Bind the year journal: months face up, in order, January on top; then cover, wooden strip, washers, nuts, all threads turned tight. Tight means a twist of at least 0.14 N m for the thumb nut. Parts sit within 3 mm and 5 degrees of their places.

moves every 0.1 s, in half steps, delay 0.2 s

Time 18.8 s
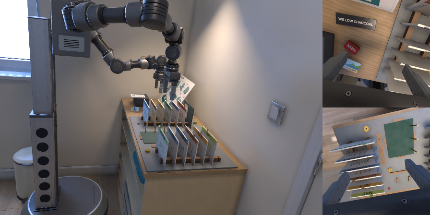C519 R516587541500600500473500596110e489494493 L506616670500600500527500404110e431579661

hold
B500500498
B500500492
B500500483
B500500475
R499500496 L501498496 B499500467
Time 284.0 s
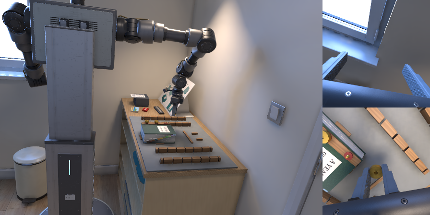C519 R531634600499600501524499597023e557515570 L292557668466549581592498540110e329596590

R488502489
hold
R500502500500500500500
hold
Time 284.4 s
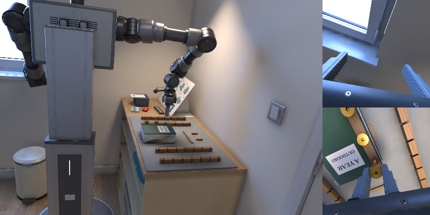C519 R522633591500600500498500600023e557515571 L292557668466549581592498540110e329596590

hold
R501522496
R504542492
R505542496
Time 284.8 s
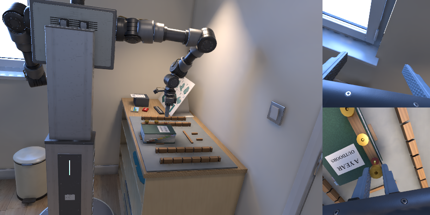C519 R522633591500600500498500600023e557515571 L292557668466549581592498540110e329596590

R502530499
R499520498
R497512499
R499508498
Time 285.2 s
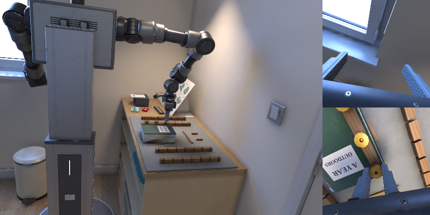C519 R522641590500600500498500600023e556519578 L292557668466549581592498540110e329596590

R500508500500508500500
R500506500498548501500
R500504500500592500500
R499504498500614500500
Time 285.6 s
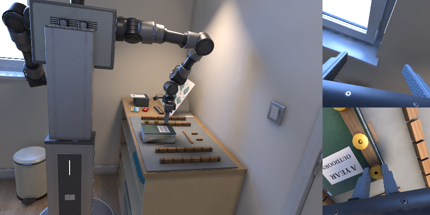C519 R522644590500600500500500600023e556520580 L292557668466549581592498540110e329596590

R499504498500618500500
R499504498500620500500
R500504500500620500500
R500504500500618500500
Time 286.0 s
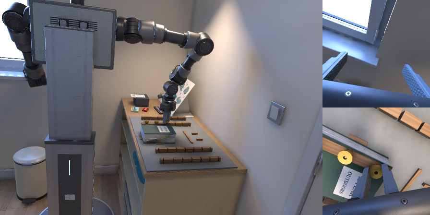C519 R522644590500600500569500573023e556520580 L292557668466549581592498540110e329596590

R500504500500620500500
R500504500500618500500
R500504500500618500500
R500504500500620500500
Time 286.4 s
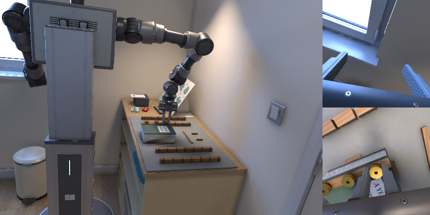C519 R522644590500600500600500493023e556521581 L292557668466549581592498540110e329596590

R500504500500620500500
R500504500500618500500
R500504500500620500500
R500504500500618500500
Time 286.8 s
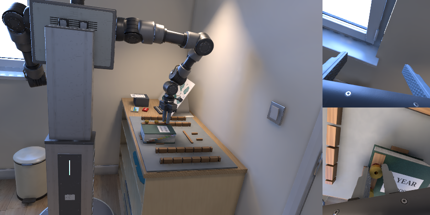C519 R522644590500600500559500419023e556521581 L292557668466549581592498540110e329596590

R500504500500618500500
R500504500500620500500
R500504500500620500500
R502504499500618500500
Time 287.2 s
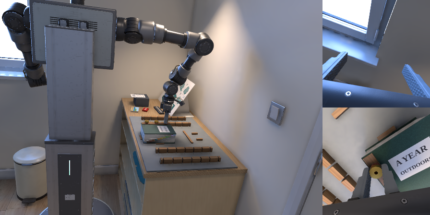C519 R522644590500600500476500403023e556521581 L292557668466549581592498540110e329596590

R502504499500620500500
R502504499500618500500
R502504499500620500500
R502504499500620500500
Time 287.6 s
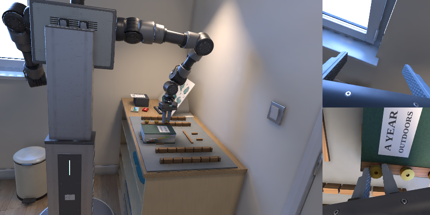C519 R522644591500600500410500457023e556520581 L292558668466549581592498540110e329596590

R502504499500620500500
R502504499500618500500
R502504499500612500500
R500504500500572500500
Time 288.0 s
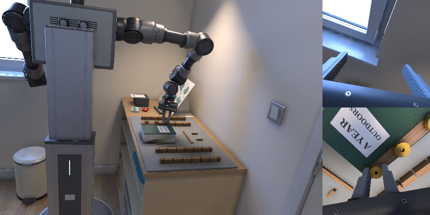C519 R522644591500600500409500541023e556520581 L292557668466549581592498540110e329596590

hold
hold
hold
R500504500500494500510
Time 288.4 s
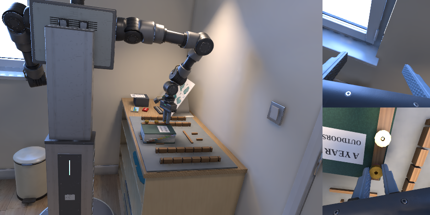C519 R522644591500600500442500582023e556520581 L292557668466549581592498540110e329596590

R500504500500478500500
R500504500500440500500
R500502500500404500500
R500498500500386500500
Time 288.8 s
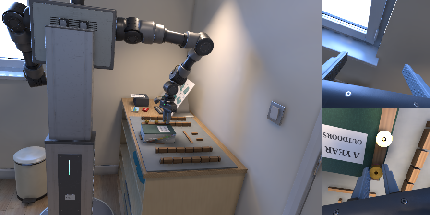C519 R522644590500600500437500578031e556521581 L292557668466549581592498540110e329596590

R499498498500382500500
R499500498500382500500
R498500501500382500500
R500500500500380500500
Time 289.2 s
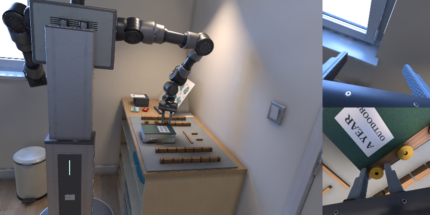C519 R522644590500600500401500510033e556521581 L292557668466549581592498540110e329596590

R500500500500382500500
R500500500500382500500
R499500498500382500500
R499500498502382499500
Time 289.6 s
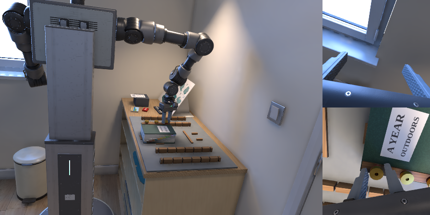C519 R522644590500600500429500430033e556521581 L292557668466549581592498540110e329596590

R500500500502382499500
R500500500500382500500
R500500500500382500500
R500500500500382500500
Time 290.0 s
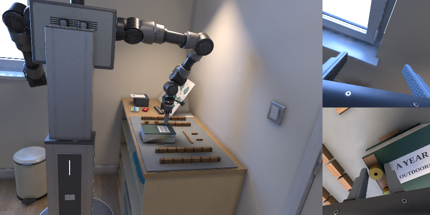C519 R522644590500600500508500400033e556521581 L292557668466549581592498540110e329596590

R500498500500382500500
R500498500500382500500
R500500500500382500500
R500500500500380500500
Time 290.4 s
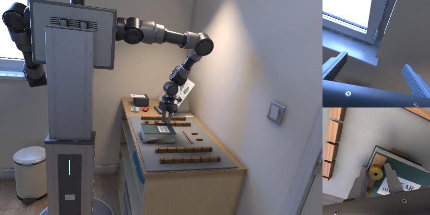C519 R522644590500600500582500443033e556521581 L292557668466549581592498540110e329596590

R500500500500382500500
R500500500500384500500
R498500501501382502500
R498500501501382502500
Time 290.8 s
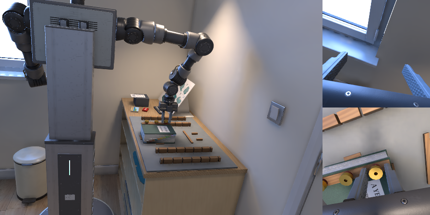C519 R522644590500600499597500526033e556521582 L292557668466549581592498540110e329596590

R499500498500382500500
R500500500500382500500
R500500500500388500500
R500500500500430500500
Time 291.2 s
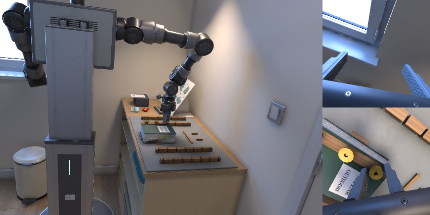C519 R522644590500600500551500586033e556521582 L292557668466549581592498540110e329596590

R499500498500474500500
hold
hold
R500498500500506500467
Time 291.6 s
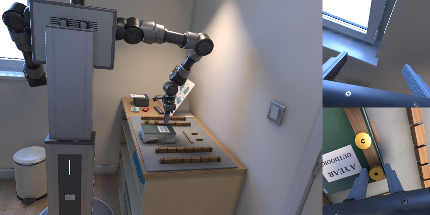C519 R522644590500600500489500599033e556521582 L292557668466549581592498540110e329596590

R500498500500516500500
R500500500500556500500
R500500500500596500500
R500500500500616500500
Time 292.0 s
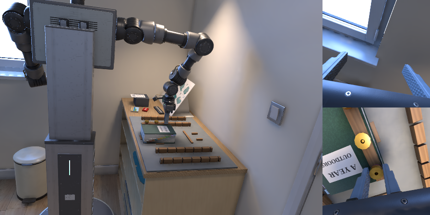C519 R522644590500600500494500600025e556521582 L292557668466549581592498540110e329596590

R500500500500620500500
R500500500500618500500
R500500500500620500500
R500500500500620500500
